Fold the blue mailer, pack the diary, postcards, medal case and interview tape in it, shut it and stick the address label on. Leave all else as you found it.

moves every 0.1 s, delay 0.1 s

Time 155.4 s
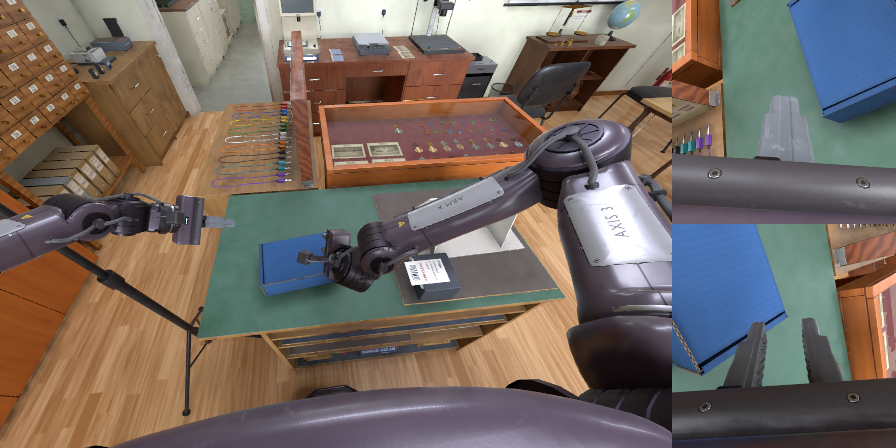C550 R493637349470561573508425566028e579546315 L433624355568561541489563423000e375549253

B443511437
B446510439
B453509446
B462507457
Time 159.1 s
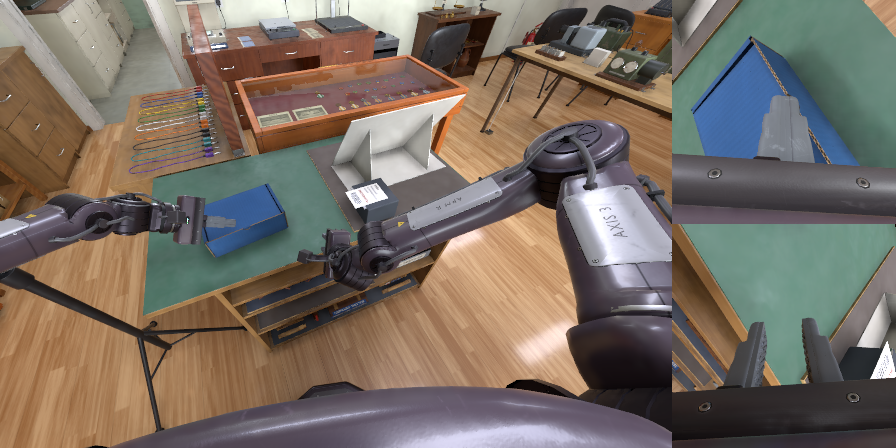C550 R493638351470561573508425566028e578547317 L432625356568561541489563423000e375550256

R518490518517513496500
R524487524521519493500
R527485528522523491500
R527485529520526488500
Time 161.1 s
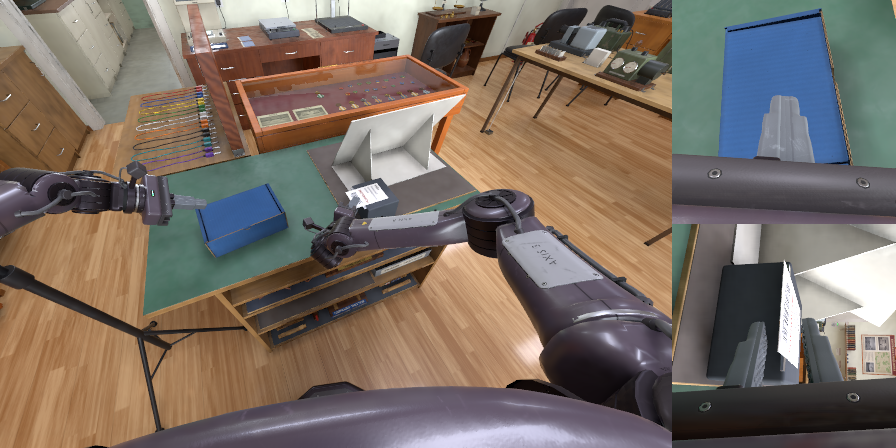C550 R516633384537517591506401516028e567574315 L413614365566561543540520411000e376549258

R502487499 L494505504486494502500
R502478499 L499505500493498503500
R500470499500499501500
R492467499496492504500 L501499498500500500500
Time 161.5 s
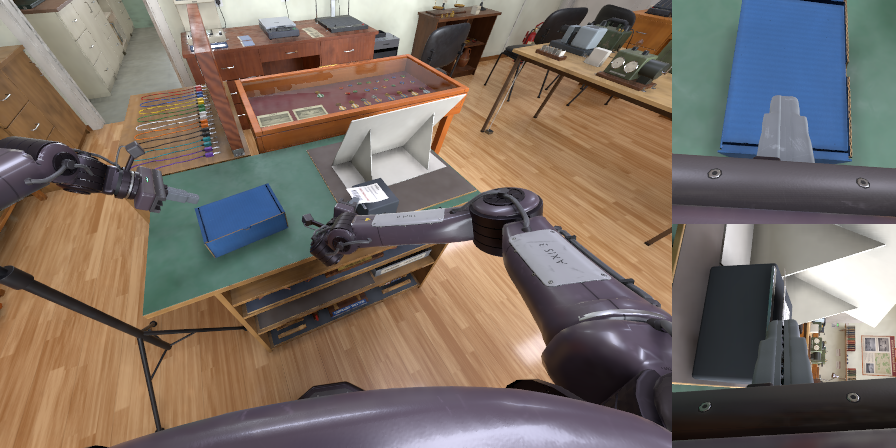C550 R515626384536518592506402516000e571571315 L408615368562569536550500413000e380547267

R482467498492485506500 L501499498
R467471497489480507500
R453475496488476508500
R446478495489473509500
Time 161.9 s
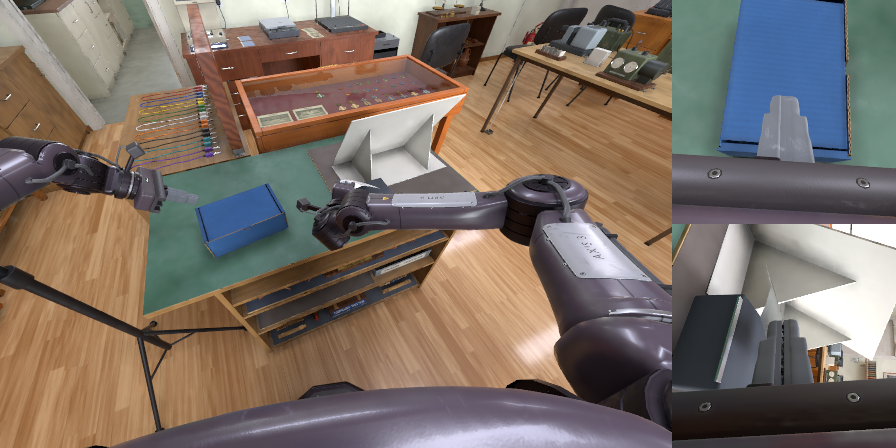C550 R507614383516530594509405529000e579565315 L407615368563569536550500413000e380547267

R445481493491471508500
R445485492494468507500
R445490491498467507500
R446495490502466506500
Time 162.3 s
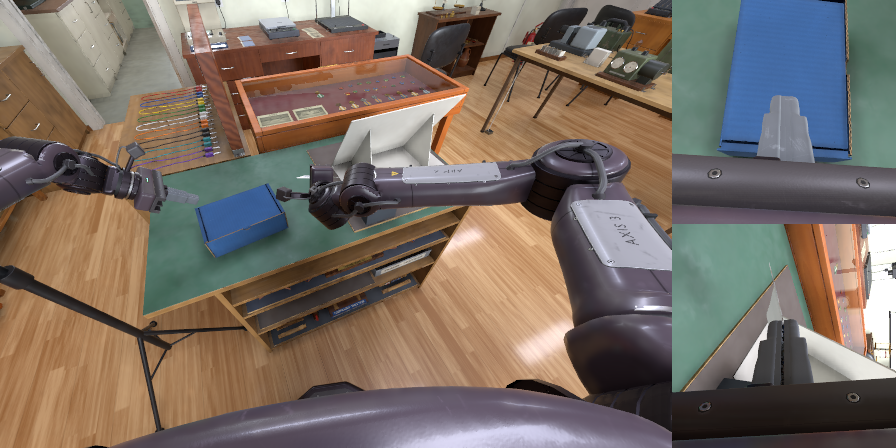C550 R482606380471542586503411545000e580550316 L408615368563569536550500413000e380547267

R448500489505466505500e486494504
R452504489509467505500e481504505 Le503497503
R454509489512467505500e475514507
R458513488515468505500e469521506 Le502499504
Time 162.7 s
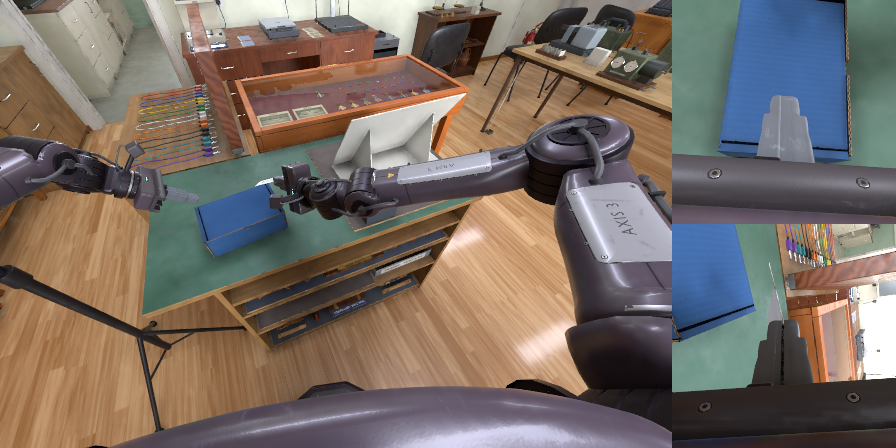C550 R459605376430534562488408537000e575546317 L408615368563569536550500413000e380546267

R464516488516470504500e467526504
R476519491513476503500e473532501
R490520495509484502500e483532498
R499513497505493501500e491520498
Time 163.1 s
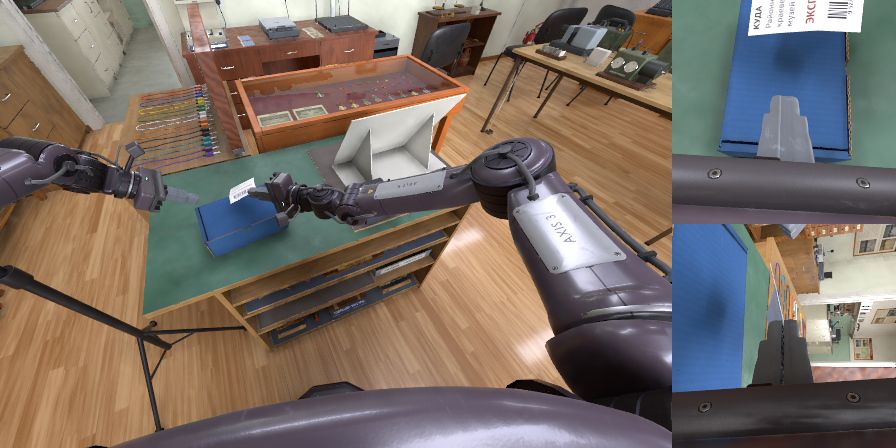C550 R443612371407519531483402510000e563556319 L408615368563569536550500413000e380545267

R501503498502498500500e496509499
Re496505500
hold
R500501500 L502499501500500501500
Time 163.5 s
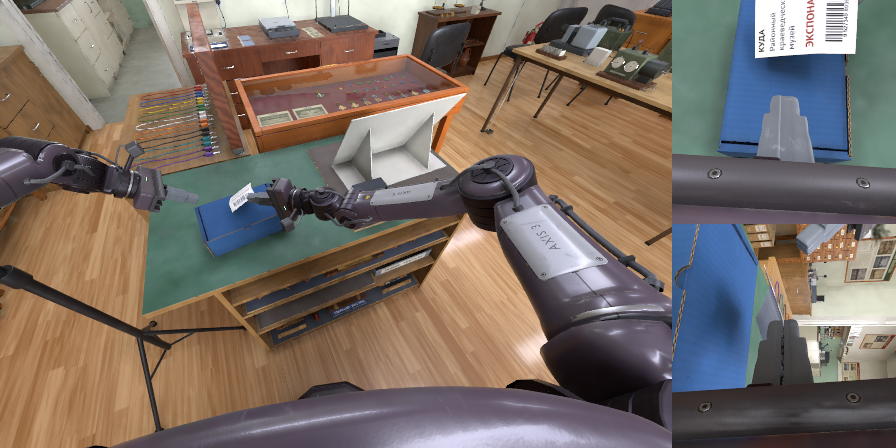C550 R442615371405518525483402505000e562561319 L408615368563569536550500413000e380545267

R495508504500498500500 L511501512499500502500
R491515507500496501500 L520502524498500504500
R497517504 L524503529497500505500
R504517498 L524505528497500505500
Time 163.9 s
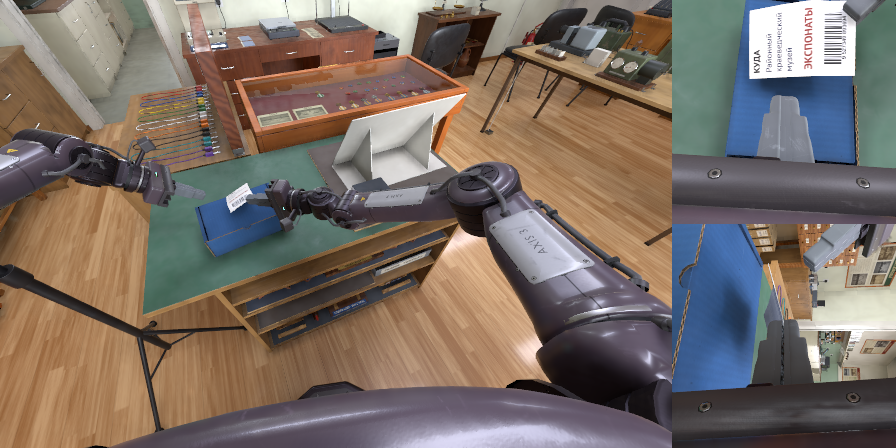C550 R439619373404517522483402504000e557565318 L412615374560572535550500413000e384545274

R507515495 L524511523497500505500
R506514495 L523518518497500506500
R505513496 L521524514498500506500
R503511497 L519527510498500505500
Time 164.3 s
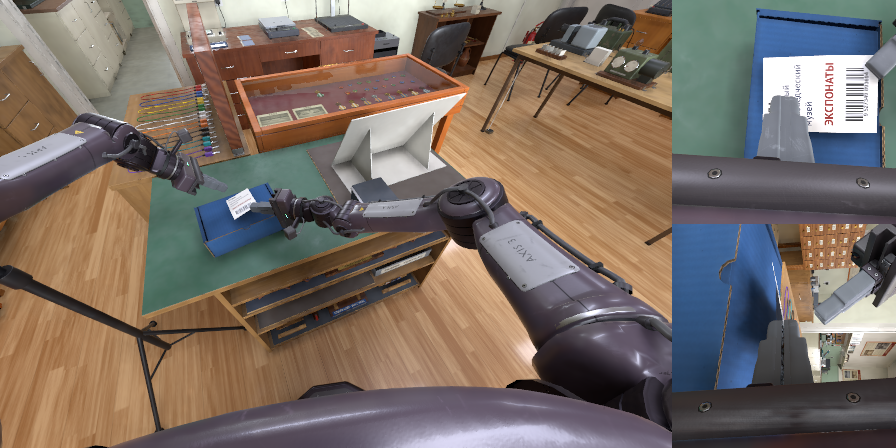C550 R440626372404517522484401504000e556570316 L421621385555578530549499413000e397546287

R502507498 L512523504
R502504498 L504517500
L500512498
R501498498500500500512 L501508498
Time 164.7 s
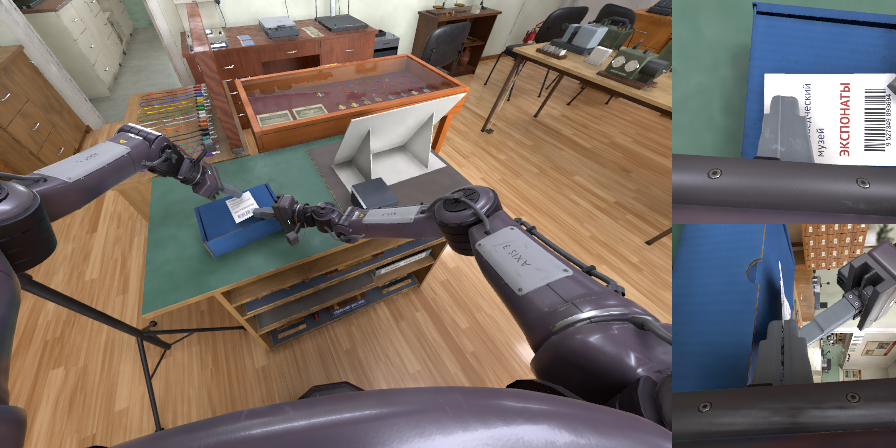C550 R441631371404517522484401504000e556573315 L426631388551581529549500413000e404551292

L502504498
hold
hold
hold
